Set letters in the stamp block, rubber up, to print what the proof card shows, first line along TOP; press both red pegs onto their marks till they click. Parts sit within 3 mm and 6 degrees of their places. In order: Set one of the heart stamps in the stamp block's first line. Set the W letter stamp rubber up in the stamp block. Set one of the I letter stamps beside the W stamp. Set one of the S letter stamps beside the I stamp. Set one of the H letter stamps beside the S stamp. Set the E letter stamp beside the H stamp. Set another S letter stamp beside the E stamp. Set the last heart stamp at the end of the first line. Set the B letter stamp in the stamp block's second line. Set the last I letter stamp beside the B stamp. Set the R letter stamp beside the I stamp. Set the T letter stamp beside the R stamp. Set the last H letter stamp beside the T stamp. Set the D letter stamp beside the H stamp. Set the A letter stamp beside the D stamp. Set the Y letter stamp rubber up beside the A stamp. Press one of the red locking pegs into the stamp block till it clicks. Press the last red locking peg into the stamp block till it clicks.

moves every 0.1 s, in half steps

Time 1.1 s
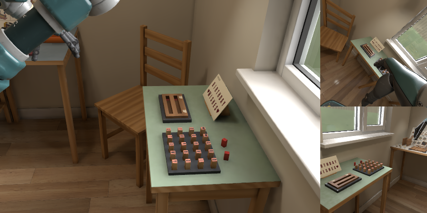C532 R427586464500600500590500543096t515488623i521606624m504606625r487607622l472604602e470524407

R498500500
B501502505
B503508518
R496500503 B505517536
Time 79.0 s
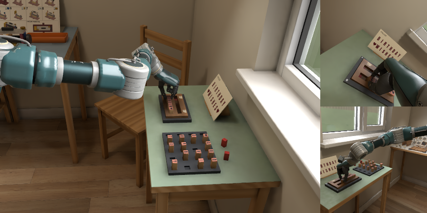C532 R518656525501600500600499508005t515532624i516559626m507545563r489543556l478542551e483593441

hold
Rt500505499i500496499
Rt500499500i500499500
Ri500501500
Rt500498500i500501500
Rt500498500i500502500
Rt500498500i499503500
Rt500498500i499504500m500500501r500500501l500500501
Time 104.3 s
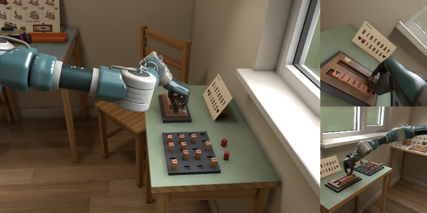C532 R528655506504600501600495507004t515533624i516560625m506545563r490543556l478542551e488591423

hold
hold
Rt501505499i501495498
Rt500502500i500498500
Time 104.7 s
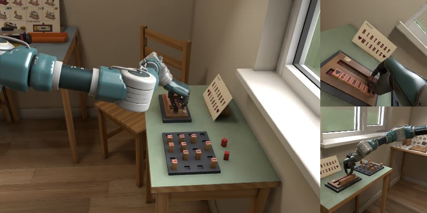C532 R528656506504600501600495507005t515533624i516560625m506545563r490543556l478542551e488591423

Rt500499500i500501500
Rt500499500i500501500
Rt500498500i500502500
Rt500498500
hold
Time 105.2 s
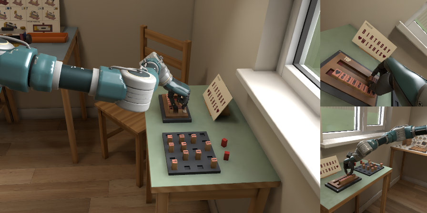C532 R528656506504600501600495507008t515531624i516562625m506545563r490543556l478542551e488591423

hold
R498496500
R498482500t500498500
R497464496
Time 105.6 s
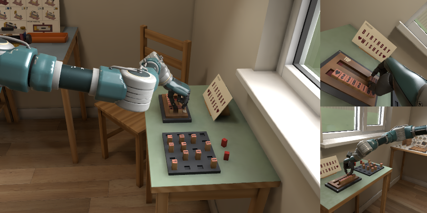C532 R528655506504600501600496507009t515530624i516563625m506545563r490543556l478542551e488591423

R497452478i499502500m500499505r500500503l501498503
R499456452m500499504r500499504l500499503
R501470421498500502500m500499507r500498507l501498505
R502486399m500500503r500499504l500499503e504478404
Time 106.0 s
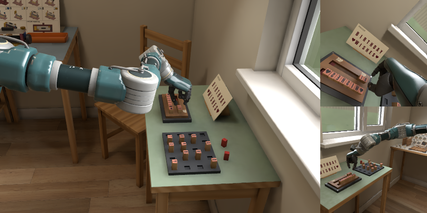C532 R528646497504600501600496507011t515529624i515565626m506544567r490541560l478540554e490587413

R500498385m500500502r500501503
R499500383500498502500m500500502r500500502l500500502
R500502385499498504500t500499501r500500502
R502500385m500500502
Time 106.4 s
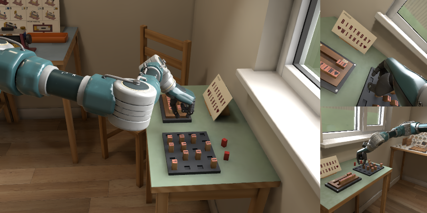C532 R529646474503600501600497508011t515529624i515565626m506543570r490541564l478540558e488583391

R500502385499500504500m500500502r500500501l501500502
R500500385m500500502r500499501
R500502387m500500502
R501504393498500502500m500500502r500499501
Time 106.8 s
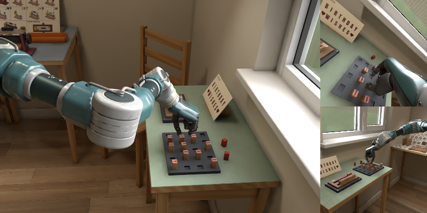C532 R529647450501600501600499508011t515528625i515565626m506543572r490541565l479539559e481579371

R500520415m500500502
R500534443
R496542474500498502500
R497538492
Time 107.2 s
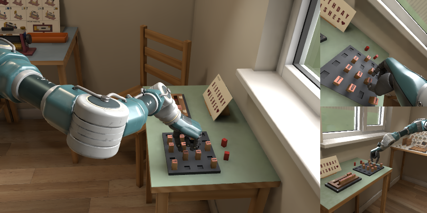C532 R530653437500600500600500508011t515528625i515565626m506543574r490540566l479539560e477576362

R496524501500500500500
R498508500
hold
hold
Rt500506500i501494500
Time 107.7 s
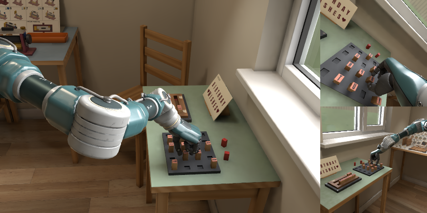C532 R530656437500600500600500509011t515528625i515565626m506543574r490540566l479539560e477577363

hold
Rt500506500i501494500
Rt500502499i500498499
Rt501506498i501494498m500500499r500500499l500500499
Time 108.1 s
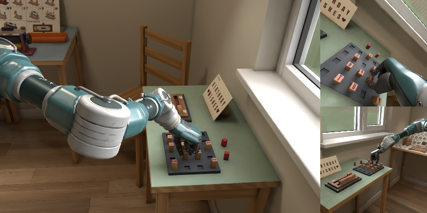C532 R530656437500600500600500508005t515532625i516560626m506543574r490540566l479539560e477577363

Rt501510497i501490497m500500497r500500497l500500497
R496490501i501491497l501500497
R498476500m500500497r500500497
R499456504m500500497r500500497l501501498
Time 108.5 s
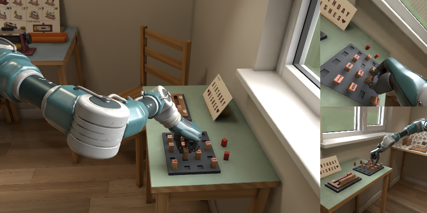C532 R530653437500600500600500509004t515533624i516559625m507544571r490540562l479540556e477577363

R498438512m500500497l500500498
R497436535m500500497r500500497l500500498
R495450563m500500497r500501497l500500498e526502539
R497470589e540510565
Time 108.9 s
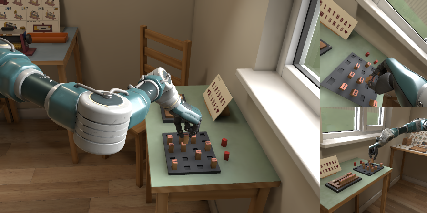C532 R529642446500600500600500509004t515533625i516559625m507544567r490540559l479540554e478576365

R496486602m500500497r500501498l500501498
R495496606
R493498606m500500497r500501498l500501498
R493496608
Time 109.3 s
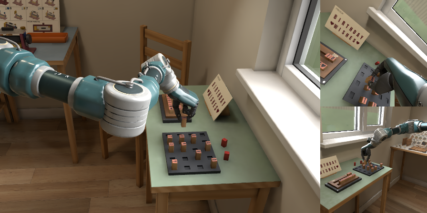C532 R529641468499600500600501509004t515533625i516559625m507544564r490541557l478541552e487580383

R493496608
R495498608m500501499r500502499
R495498606
R495498606e509504604
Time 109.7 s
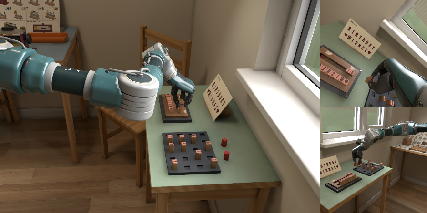C532 R528641490499600500600501509004t515533625i516559625m507545563r490543556l478541551e490584403

R493496606e501506605
R494498600e496504600
R494506588e491508590
R495518565e488516568
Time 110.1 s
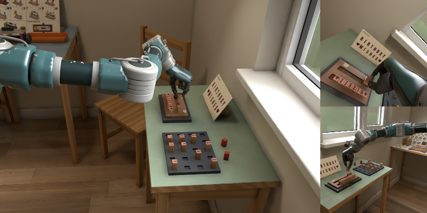C532 R528642509499600500600501509004t515533625i516559625m507545563r490543556l478541551e490585423

R495532537e488522542
R498540512e493520519
R498534498
R497520496
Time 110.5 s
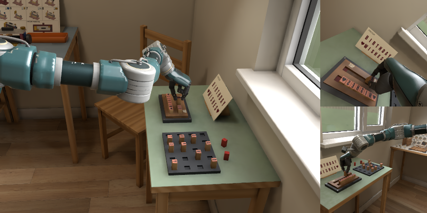C532 R527649512499600500600501508004t515533625i516559625m507545563r490543556l478541551e488588429

R497508496
hold
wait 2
R498500500
R498502500500502502500
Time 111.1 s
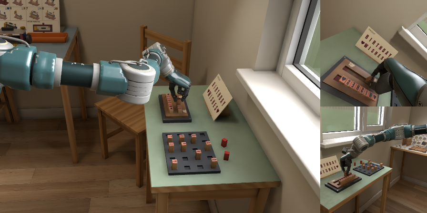C532 R528650512499600500600501508004t515533625i516559625m507545563r490543556l478541551e488589428

R498504500
R498506498
R496508499
R496510499
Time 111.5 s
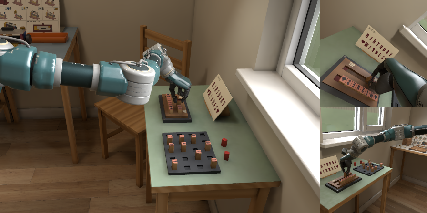C532 R528652512498600500600502508004t515533625i516559625m507545563r490543556l478541551e488589429

R498510498
R497510496
R497508494
R497506492
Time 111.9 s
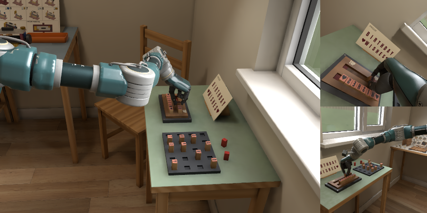C532 R528654511498600500600502508004t515533625i516559625m507545563r490543556l478541551e488591428

R499506494
R497508496
R498506498
hold
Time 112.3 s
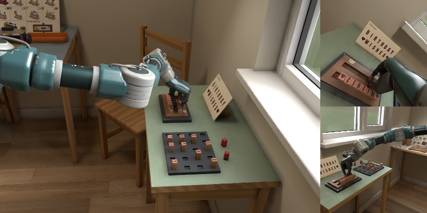C532 R528656510498600500600502508004t515533625i516559625m507545563r490543556l478541551e487591427

hold
Rt501507498i501494498
Rt500502499i500498499
Rt500499500i500501500
Rt500499500i500501500
Rt500498500i500502500
Rt500498500i500502500
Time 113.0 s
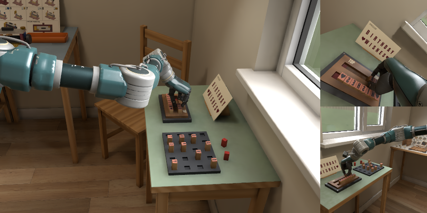C532 R528656510498600500600502508008t515531624i516562625m507545563r490543556l478541551e487591427

Rt500497500i499503500
Rm500500502r500499502l500499502
Rm500499507r500498506l501498505
Ri500501500
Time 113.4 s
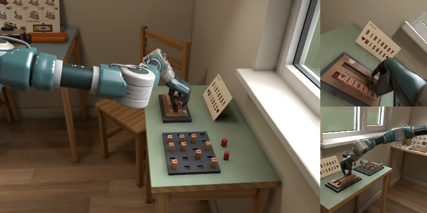C532 R528656510498600500600502508011t515529624i515564625m507544567r490541560l478540554e487591427

R496496501r500499504l501499503
R496482501m499500502l500500502
R497466496r500500501
R495454480m500500502r500500502l500500502
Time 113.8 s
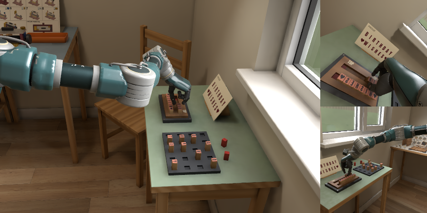C532 R528652510499600500600501508011t515528624i515565625m506543570r490541562l478539557e488590427

R490454459m500500502
R484468428m500500502r500500502l500500502e512482428
R478486404500500498500m500500502e509484406
R476498392m500500502r500499502e503484394
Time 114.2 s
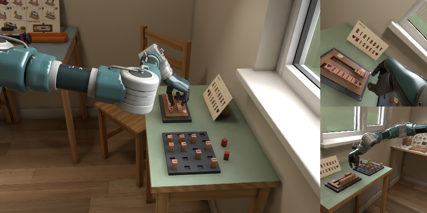C532 R525646494500600500600500508011t515528625i515565625m506543573r490541565l478539559e490586413

R474502391m500500502
R474502391
R474502391
R474502393498498500500
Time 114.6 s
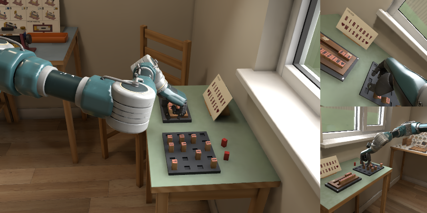C532 R520647472500600500600500508011t515528625i515565625m506543574r491540566l478539559e488584391

R476506400
R481522424
R487536451
R493542477
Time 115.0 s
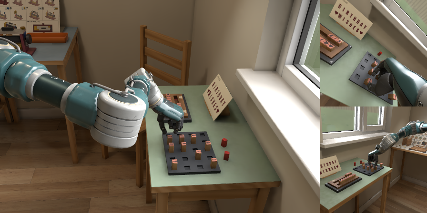C532 R517652458500600500600500509011t515528625i515565625m506543574r491540566l478539559e484582377

R497536492
R498522498
hold
hold
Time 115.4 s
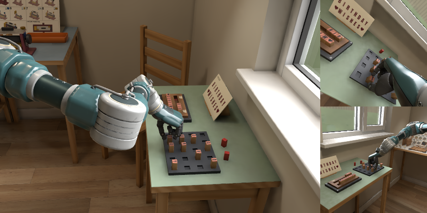C532 R517656457500600500600500509011t515528625i515565625m506543574r491540566l478539559e484583376

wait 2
Rt500506500i500495500
hold
Ri500495500
Rt500503500
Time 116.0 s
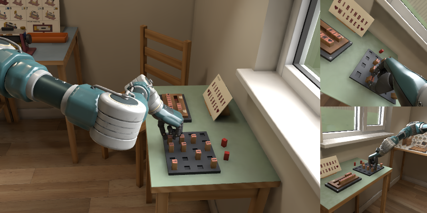C532 R517656457500600500600500508005t515533625i515561626m506543574r491540566l478539559e484583376

Rt501504499i501495499
Rt501509497i501492497m500500497r500500497l501500498
R496490501i502491497
R498474500t501510497i502490497m500500497r500500497l501501497
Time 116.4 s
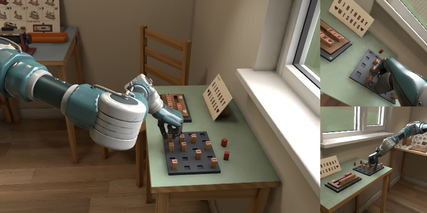C532 R517655457500600500600500509003t515534624i516560625m506543571r491540563l479539557e483583376

R499452506m500500497r500500497
R500434516m500500497l500500498e505480505
R504436542i501491497m500500497r500500497l500500498e514486526
R511454573e525498561
